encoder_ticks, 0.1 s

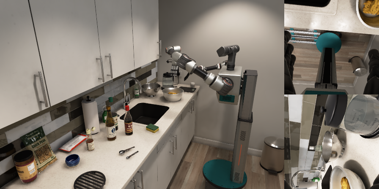R joints 41 92 -56 99 -63 0 -48, 635 -535 1151, 96 13 -26, -19 -37 -91, 126, tips 0 -102 125, 23 103 129, 0 103 129, -23 103 129. L joints 122 8 -102 64 -59 97 -35, 547 -5 1278, 0 0 -100, 0 -100 0, 126, tips 0 76 145, 23 -74 147, 0 -74 147, -23 -74 147. Torso joints 744. Base. Camera -48 1925 1785, 43 -84 -34, -90 -44 -4
2519,3099,1412,3177,1332,2053,1505,126,0,-102,125,23,103,129,0,103,129,-23,103,129,3434,2140,884,2780,1382,3156,1648,126,0,76,145,23,-74,147,0,-74,147,-23,-74,147,744,0,0,2048

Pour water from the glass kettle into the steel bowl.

2480,3058,1394,3162,1372,1928,1251,126,0,-103,125,23,103,129,0,103,129,-23,103,129,3434,2141,884,2781,1382,3155,1648,126,0,76,145,23,-74,147,0,-74,147,-23,-74,147,744,0,0,2048
